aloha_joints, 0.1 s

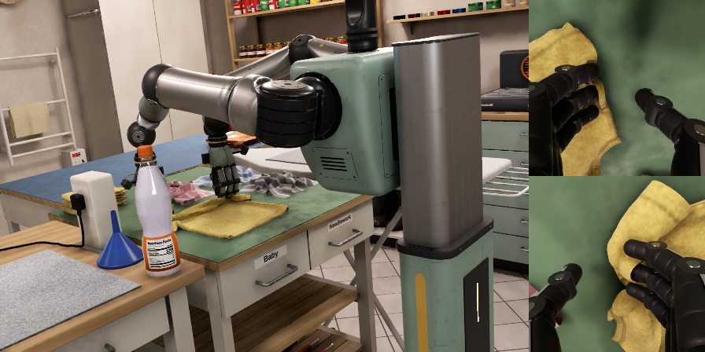R joints 107 7 -128 65 -64 30 -17, 655 -105 899, 0 0 -100, -97 25 0, 44, tips 0 -44 149, 23 15 146, 0 18 146, -23 15 146. L joints 103 4 -130 50 -67 34 -35, 690 134 891, 0 0 -100, 99 11 0, 35, tips 0 27 145, 23 -24 146, 0 -26 146, -23 -24 146. Torso joints 691. Base. Camera -607 1011 1347, 68 -70 -24, -73 -67 -10
[1.796, 0.074, -2.269, 0.867, -1.161, 0.602, -0.615, 0.28, 0.000, 0.027, 0.145, 0.023, -0.024, 0.146, 0.000, -0.026, 0.146, -0.023, -0.024, 0.146, 1.876, 0.127, -2.231, 1.134, -1.112, 0.522, -0.291, 0.35, 0.000, -0.044, 0.149, 0.023, 0.015, 0.146, 0.000, 0.018, 0.146, -0.023, 0.015, 0.146, 0.691, 0.000, 0.000, 0.000]

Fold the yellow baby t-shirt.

[1.796, 0.074, -2.269, 0.867, -1.161, 0.602, -0.615, 0.28, 0.000, 0.027, 0.145, 0.023, -0.025, 0.146, 0.000, -0.026, 0.146, -0.023, -0.025, 0.146, 1.876, 0.127, -2.231, 1.134, -1.112, 0.522, -0.291, 0.36, 0.000, -0.030, 0.145, 0.023, 0.028, 0.147, 0.000, 0.035, 0.147, -0.023, 0.038, 0.145, 0.691, 0.000, 0.000, 0.000]
